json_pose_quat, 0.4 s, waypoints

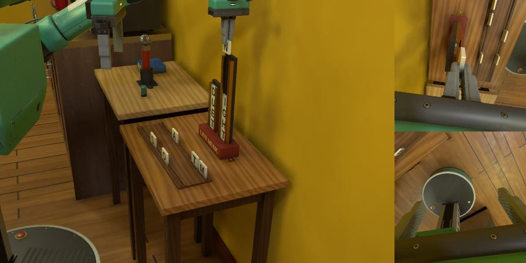R 456 -209 447, 0 0 -100, 0 -100 0, 110. L 714 150 389, -1 0 -100, -91 -41 1, 5. Base. Camera 671 -1078 725, -3 88 -47, 100 4 2
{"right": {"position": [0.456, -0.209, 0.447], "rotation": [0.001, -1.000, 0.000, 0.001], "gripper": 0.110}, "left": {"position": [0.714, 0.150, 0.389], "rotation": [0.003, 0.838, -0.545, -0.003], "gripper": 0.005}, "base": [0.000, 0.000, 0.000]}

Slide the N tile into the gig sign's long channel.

{"left": {"position": [0.720, 0.156, 0.386], "rotation": [0.000, 0.839, -0.544, -0.002], "gripper": 0.000}}
